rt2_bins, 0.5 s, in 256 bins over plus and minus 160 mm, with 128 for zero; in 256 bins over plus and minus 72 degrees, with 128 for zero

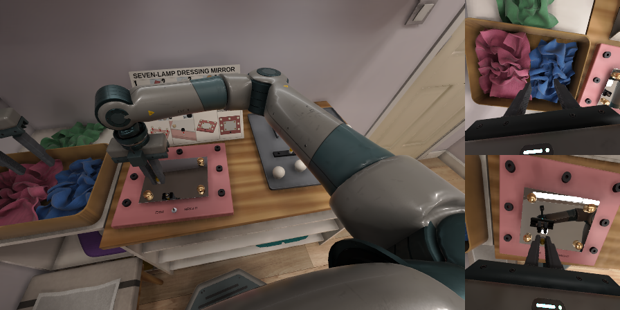R 491 95 98, -1 -1 -100, -20 -98 1, 13. L 611 413 155, 0 0 -100, 12 -99 0, 60. Base. Head -19 49. Camera 130 -23 567, 62 -21 -76, -33 -95 0

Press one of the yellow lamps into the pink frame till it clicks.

0 122 200 117 128 128 128 255 128 128 128 128 128 128 136 128 128 128 128 128
